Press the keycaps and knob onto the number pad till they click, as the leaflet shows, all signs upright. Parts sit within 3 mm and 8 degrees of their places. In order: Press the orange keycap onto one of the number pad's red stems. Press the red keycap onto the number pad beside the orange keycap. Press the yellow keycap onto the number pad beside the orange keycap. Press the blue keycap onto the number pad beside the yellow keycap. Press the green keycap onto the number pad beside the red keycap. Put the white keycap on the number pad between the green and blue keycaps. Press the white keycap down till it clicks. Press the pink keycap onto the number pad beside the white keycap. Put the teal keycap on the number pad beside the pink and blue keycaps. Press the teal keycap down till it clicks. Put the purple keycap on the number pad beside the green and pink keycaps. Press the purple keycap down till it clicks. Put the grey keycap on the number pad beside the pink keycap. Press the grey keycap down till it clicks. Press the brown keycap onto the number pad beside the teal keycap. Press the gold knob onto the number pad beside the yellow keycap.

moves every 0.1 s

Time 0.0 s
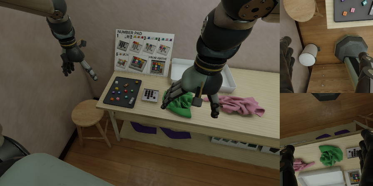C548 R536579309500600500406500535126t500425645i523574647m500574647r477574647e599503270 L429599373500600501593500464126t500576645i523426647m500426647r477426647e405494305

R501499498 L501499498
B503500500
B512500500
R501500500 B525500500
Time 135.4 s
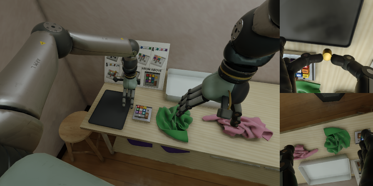C548 R546578301500600500406500535126t500425645i523574647m500574647r477574647e605495255 L488645378499600495520505598013t500517629i523418643m500487630r477417643e437542339

L548489458r500499499e523494501
L545499460e528498501
L536506467e526504501
L523510478r500501500e518510501
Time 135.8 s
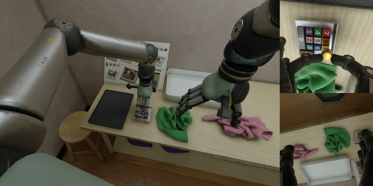C548 R546578301500600500406500535126t500425645i523574647m500574647r477574647e605495255 L507644362499600495520505598013t500517629i523418643m500487630r477416642e446541340

L513512487
L504508495
L501502498
hold
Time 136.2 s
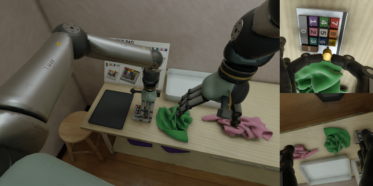C548 R546578301500600500406500535126t500425645i523574647m500574647r477574647e605495255 L510648359499600495520505598013t500517629i523418643m500487630r477418643e449544340

hold
hold
L500501499
L500503499
L500504499
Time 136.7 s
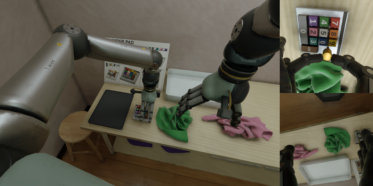C548 R546578301500600500406500535126t500425645i523574647m500574647r477574647e605495255 L511649359499600495521505598013t500517629i523418643m500487630r477418643e449544340

L500503500
L500503500
L500503499
L499504499
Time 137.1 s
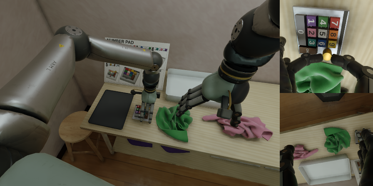C548 R546578301500600500406500535126t500425645i523574647m500574647r477574647e605495255 L511650359499600495521505598013t500517629i523418643m500487630r477418643e449545340

L499504499
L500504499
L500504499
L499504499
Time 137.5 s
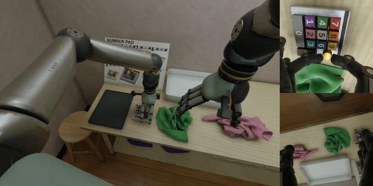C548 R546578301500600500406500535126t500425645i523574647m500574647r477574647e605495255 L511652359499600495521505598013t500517629i523418643m500487630r477418643e450547340

L499504499
L499505499
hold
L499499499
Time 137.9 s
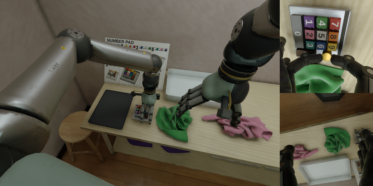C548 R546578302500600500406500535126t500425645i523574647m500574647r477574647e605495256 L511653360499600495521505598013t500517628i523418643m500486630r477418643e450547341

hold
hold
hold
hold
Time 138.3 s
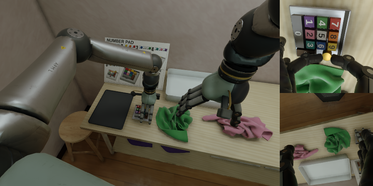C548 R546578301500600500406500535126t500425645i523574647m500574647r477574647e605495255 L511653359499600495521505598013t500517628i523418643m500486630r477418643e450547340

hold
Lt500498500m500503499
Lt500499500m500501500
Lt500501500m500499500
hold
Lt500502500m500498500
Lt500502500m500498500
L500499498t500505500m500496500
Lt500504500
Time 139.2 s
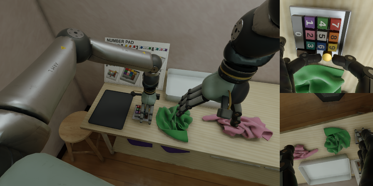C548 R546578301500600500406500535126t500425645i523574647m500574647r477574647e605495255 L511653359499600495521505598019t500520628i523418643m500483630r477418643e450547340

Lt500502500m500496500
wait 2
Lm500498501
hold
L500499499
L499494499t500503500i500493496m500495501r500493496
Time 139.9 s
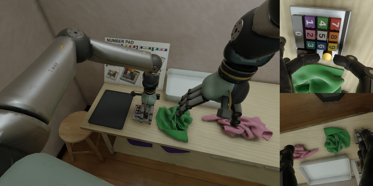C548 R546578301500600500406500535126t500425645i523574647m500574647r477574647e605495255 L511653359499600495521505598023t500521628i523417643m500481630r477418643e450547340

L498486499t500506500i500487492m500490501r500488493
L496476498501500500500t500510501i500487491m500490500r500487492
L493468497t500510501i500488491m500492500r500489492
L491462496502500500500t500501501i500491493m500501500r500491493
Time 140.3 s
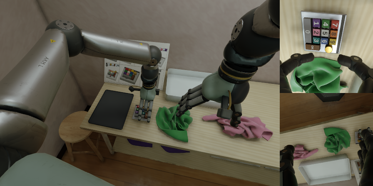C548 R546578301500600500406500535126t500425645i523574647m500574647r477574647e605495255 L508641358499600496521504598042t500530629i523402633m500470631r477403634e446541340

L488461495502500500500t500501500m500501500e483475496
L487463495502500500500t500504501m500497501r500496497e485470494
L488468495502500500500t500508505i500499499m500492505e488472493
L491477496t500511510m500489510
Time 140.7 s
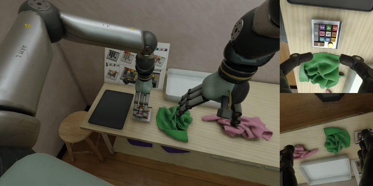C548 R546578301500600500406500535126t500425645i523574647m500574647r477574647e605495255 L503626357500600500521500598051t500535632i523398630m500466634r477397629e438529338

L495487497t500509509m500492509
L498494499500500500500t500505506
L500498499t500502503m500499502
Lt500502502
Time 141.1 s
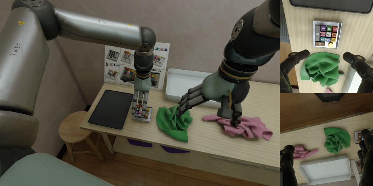C548 R546578301500600500406500535126t500425645i523574647m500574647r477574647e605495255 L503624356500600500521500598065t500542641i523398629m500460642r477398629e436527337

Lt500500499
Lt500499499
hold
hold
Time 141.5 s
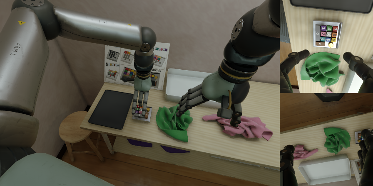C548 R546578301500600500406500535126t500425645i523574647m500574647r477574647e605495255 L503624356500600500521500598065t500542640i523398629m500460642r477398629e436527337

hold
hold
hold
hold
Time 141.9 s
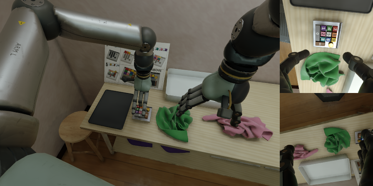C548 R546578301500600500406500535126t500425645i523574647m500574647r477574647e605495255 L503624356500600500521500598064t500542640i523398629m500460642r477398629e436527337

hold
hold
hold
hold
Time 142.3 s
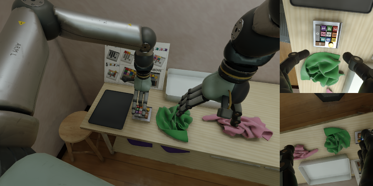C548 R546578301500600500406500535126t500425645i523574647m500574647r477574647e605495255 L503624356500600500521500598064t500541640i523398629m500460642r477398629e436527337

done
